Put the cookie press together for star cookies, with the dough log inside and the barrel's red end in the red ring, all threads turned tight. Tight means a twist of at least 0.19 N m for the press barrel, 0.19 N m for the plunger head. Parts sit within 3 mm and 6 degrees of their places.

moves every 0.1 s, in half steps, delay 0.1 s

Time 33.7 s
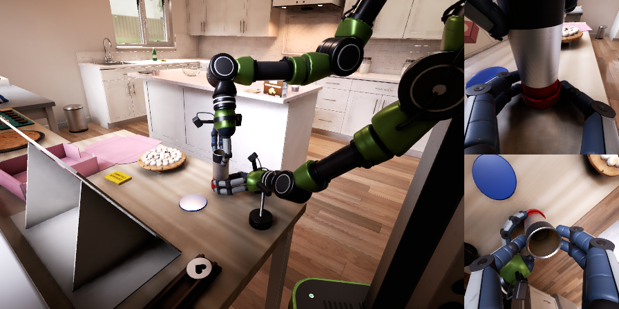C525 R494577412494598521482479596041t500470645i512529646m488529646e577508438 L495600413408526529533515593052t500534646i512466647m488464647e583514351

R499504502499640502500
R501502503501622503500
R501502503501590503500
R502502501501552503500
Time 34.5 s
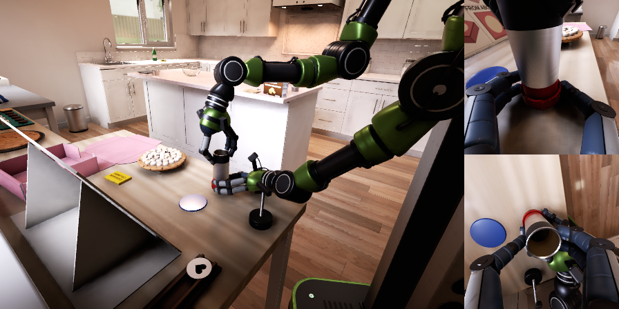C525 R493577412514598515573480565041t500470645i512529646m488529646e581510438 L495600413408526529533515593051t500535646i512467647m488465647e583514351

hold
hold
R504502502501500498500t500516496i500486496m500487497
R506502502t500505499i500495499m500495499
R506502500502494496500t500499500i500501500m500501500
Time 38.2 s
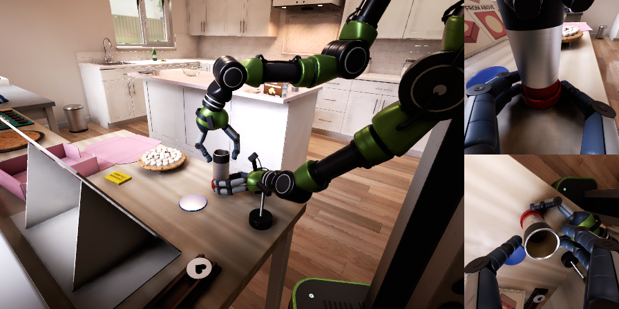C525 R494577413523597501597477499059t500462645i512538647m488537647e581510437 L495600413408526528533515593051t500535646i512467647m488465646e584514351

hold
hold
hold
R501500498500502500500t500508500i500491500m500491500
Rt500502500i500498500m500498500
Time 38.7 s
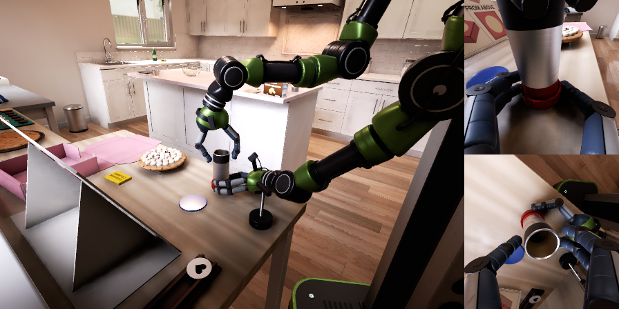C525 R494577413522597501597478502059t500462645i512538647m488537647e581510437 L495600413408526528533515593051t500535646i512467647m488465646e584514351

Rt500510499i500493499m500492499
R501498498500504500500t500499500i500495499m500494499
R501498498500506500500t500499500i500495500
R503498499500510500500i500496500m500501500
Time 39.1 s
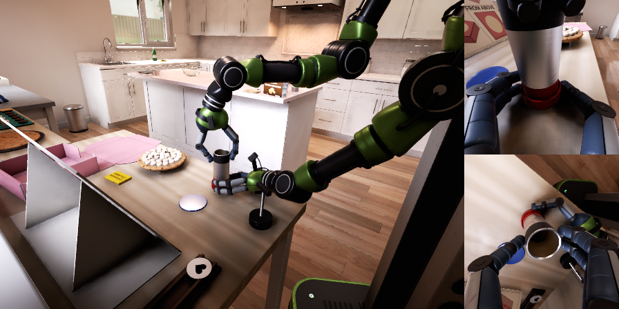C525 R493577413522597501597478501046t500467645i512531646m488531647e581510437 L495600413408526528533515593051t500535646i512467647m488465646e584514351

R502498501500518500500t500501500i500499500m500499500
R502498501500532500500t500510499i500494499m500493499
R501500503500554500500t500519496i500488497m500486497
R501502503500576500500t500523493i500483495m500482495
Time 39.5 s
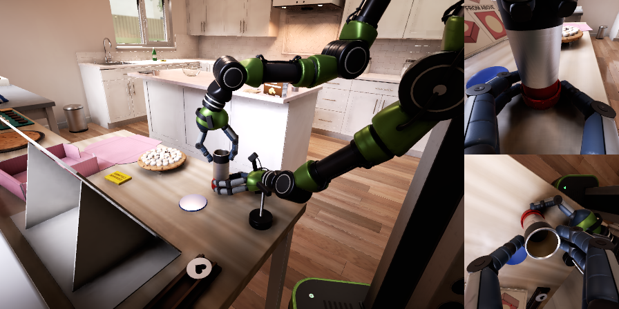C525 R493577413522597498597477492045t500467645i512529646m488529646e581510437 L495600413408526528533515593051t500535646i512467647m488465646e584514351

R503504503500602500500
R505504504502622501500t500522493i500482495m500481495
R507504505502636501500i500481495
R507504503502640501500
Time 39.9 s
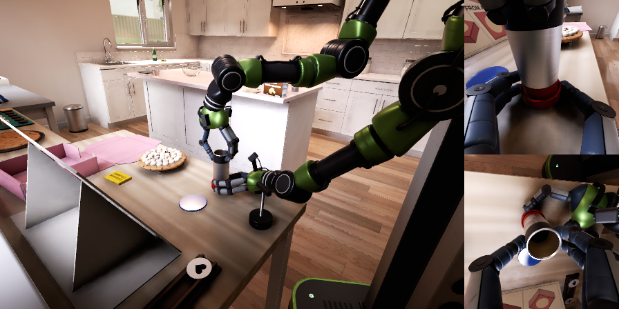C525 R493577413519597487580477445041t500470644i512528646m488528646e579509436 L495600413408526528533515593051t500534646i512467647m488465646e584514351

R507504503500642500500
R507502503501642498500
R508502501501642498500
R508502501501642498500
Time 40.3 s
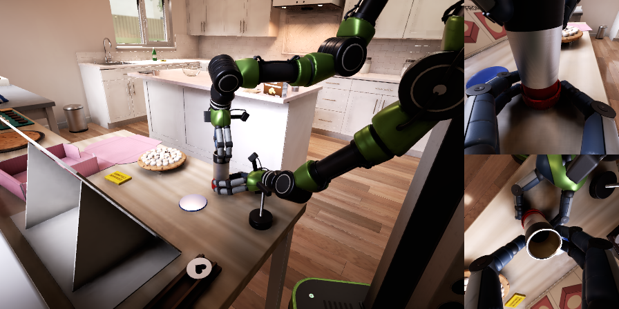C525 R494578413503597478515477404041t500470644i512528646m488528646e577508435 L495600413408526529533515593051t500534646i512467647m488465646e583514351

R507504499501642498500
R507504499500642500500
R507504499500642500500
R507502499498640499500
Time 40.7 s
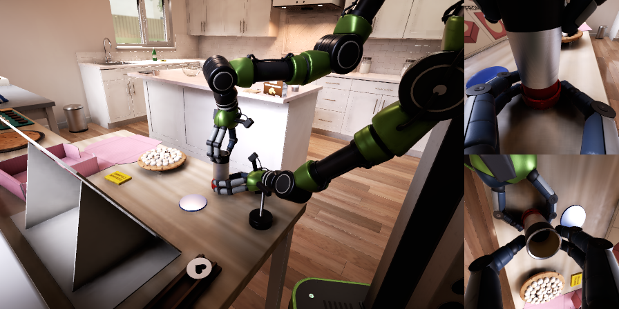C525 R494578413485597483440477423041t500470644i512528646m488528646e573506434 L495600413408526529533515593052t500535646i512467647m488465647e583514351

R506502496498640499500
R506502496498642499500
R504504495498642499500
R504504495498642499500
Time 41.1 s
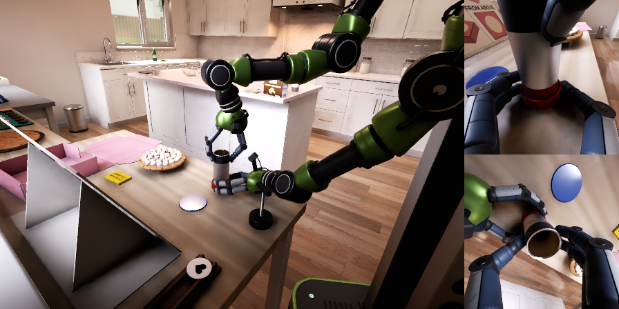C525 R494578413477597499403477490041t500470644i512528646m488528646e572506435 L495600413408526529533515593051t500535646i512467647m488465646e583514351

R502504496497642501500
R502504496497642501500
R501504498497642501500
R499504497497642501500
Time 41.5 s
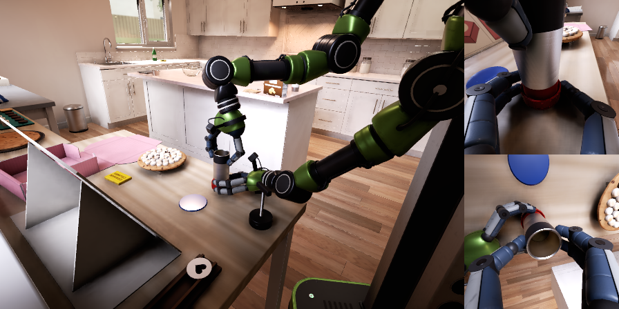C525 R494578412483597517426476563041t500470644i512528646m488528646e573506436 L495600413408526529533515593051t500535646i512467647m488465646e583514351

R499504497497642503500
R498504499498642504500
R500504500498642504500
R499504502501640503500
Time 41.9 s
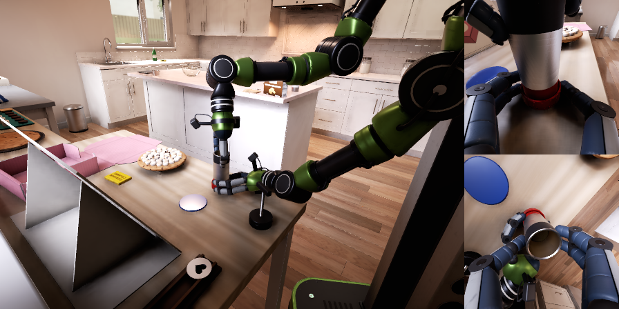C525 R494578412500597524496476597041t500470644i512528646m488528646e576508437 L495600413408526529533515593051t500535646i512467647m488465646e583514351

R500504500501626503500
R499504502501606503500
R500504500498568504500
hold
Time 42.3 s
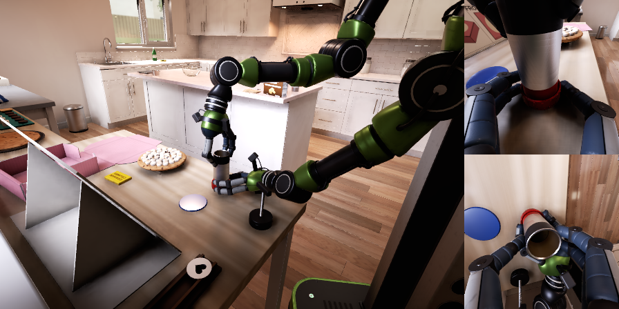C525 R493578412516597518563476574041t500470644i512528646m488528646e579509438 L495600413408526529533515593051t500535646i512467647m488465646e584514351

hold
R503502499502502501500
hold
hold
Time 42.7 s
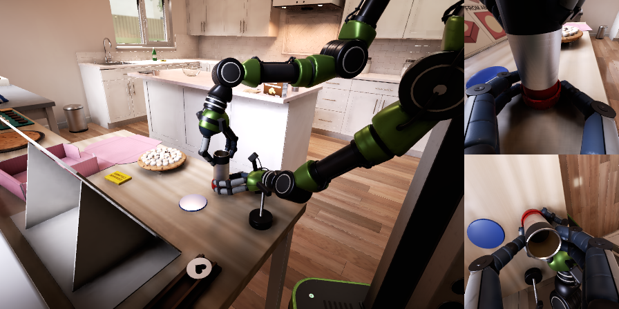C525 R493578412517597515573477564041t500470644i512528646m488528646e580509438 L495600413408526528533515593051t500534646i512467647m488465646e583514351

hold
Rt500511498i500490498m500490498 Lt500487497i500509498m500511498
R503500499500498500500t500499500i500499500m500499500 Lt500482496i500513497m500515498
R503500499500490500500t500498500i500501500m500501500 Lm500515497
R503500497500480500500t500498500i500503500m500503500 Li500513497m500516497
R503498497500454500500t500497500i500504500m500504500
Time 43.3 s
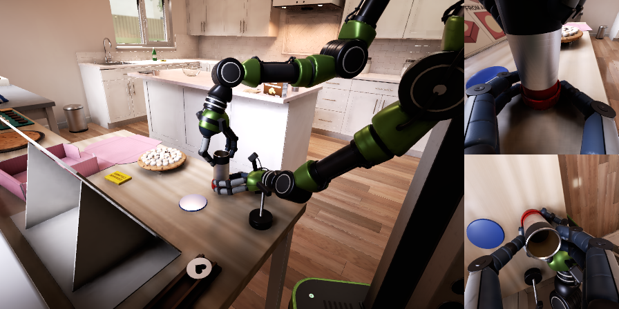C525 R493578412517597516573477565044t500468645i512529646m488529647e580509438 L495600413408526528533515593050t500533645i512467647m488465646e583514351

R503496497498426499500t500494500i500508500m500508500 Lt500484496m500515497
R505496498498394499500t500493501i500507500
R505498498498372499500t500496501i500505500
R507498499498360499500t500499501m500502500
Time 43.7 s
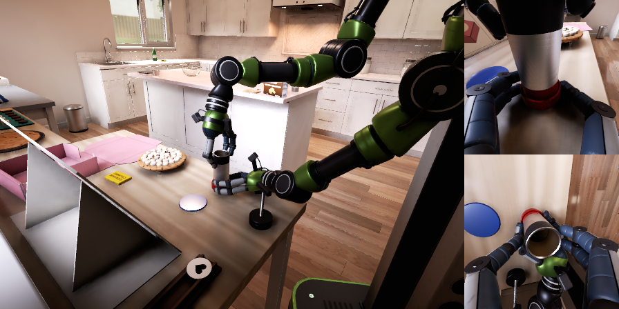C525 R494578412511597521545477586056t500462645i512535646m488536647e579509438 L495600413408526528533515593050t500534645i512467647m488465646e584514351

R507498499498354499500
R504498500498354499500
R506498500498356499500
R506498500498372499500
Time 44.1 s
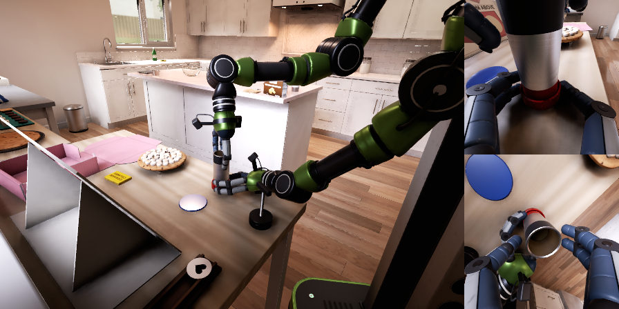C525 R494578412492597522467477592059t500461646i512537646m488537647e576508437 L495600413408526528533515593050t500534645i512467647m488465646e584514351

R504498500498392499500
R504498502500430500500
hold
hold
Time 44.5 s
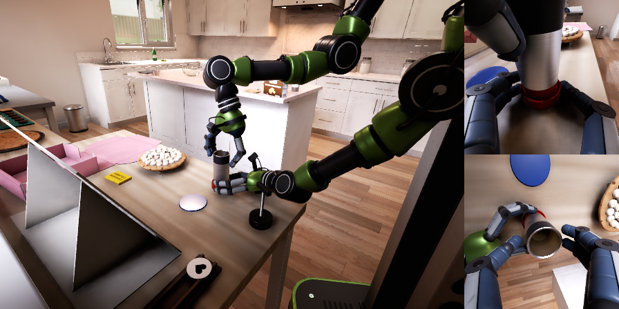C525 R494578412481597512418477552059t500461646i512537646m488537647e574507437 L495600413408526528533515593050t500534645i512467647m488465646e584514351

R503500499501498498500
hold
hold
hold
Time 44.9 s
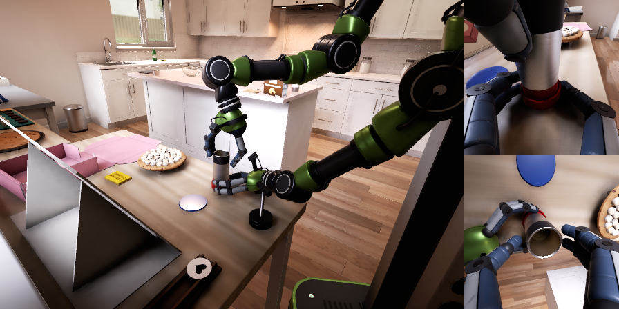C525 R494578412481597511415478548059t500461646i512537646m488537647e573506436 L495600413408526528533515593050t500534645i512467647m488465646e584514351

Rt500509500i500492500m500492500
R502498501499502502500t500503500i500498500m500498500
Rt500510498i500492499m500492499
R504498502500504500500t500505500i500495500m500495500
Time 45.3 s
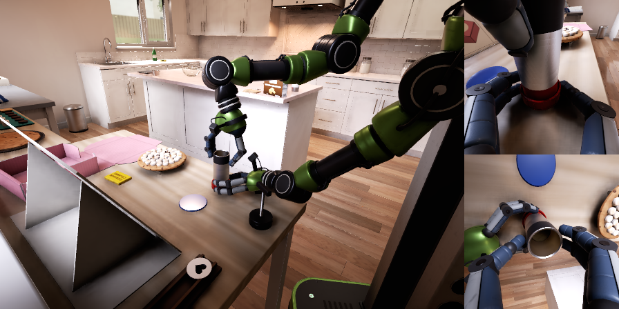C525 R494578412481597511415478548050t500466646i512534647m488534647e573506436 L495600413408526528533515593050t500534645i512467647m488465646e584514351

R504498502500506500500t500505500m500495500
R502498501500510500500t500501500i500499500m500499500
R503500499500520500500t500510497i500492498m500492498
R501500498500532500500t500519494i500486497m500486497
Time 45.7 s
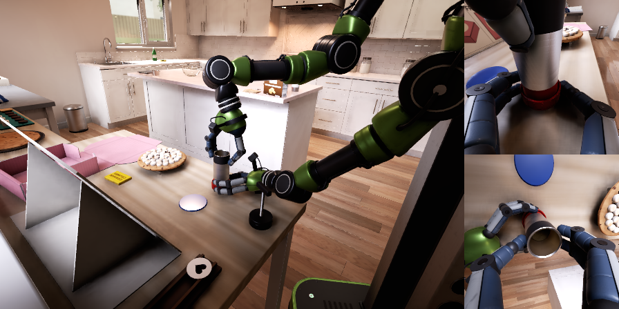C525 R494578412481597512417478552045t500469646i512531647m488531647e573506437 L495600413408526528533515593050t500534645i512467646m488465646e584514351

R501502498500554500500t500523492i500483495m500483495
R499502497500576500500t500521493i500483496
R499504497500602500500t500522493i500482495m500482495
R498506499501622503500i500482496
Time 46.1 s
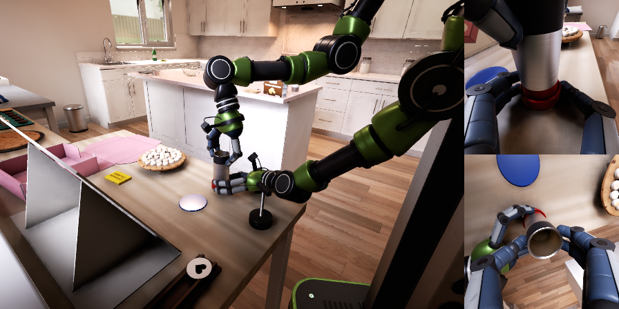C525 R494578412486597517438478575041t500472644i512530646m488530646e574507437 L495600413408526529533515593050t500533645i512467647m488465646e583514351

R498506499501634503500
R497504501501638503500
R499504502499640502500
R498504504499638502500
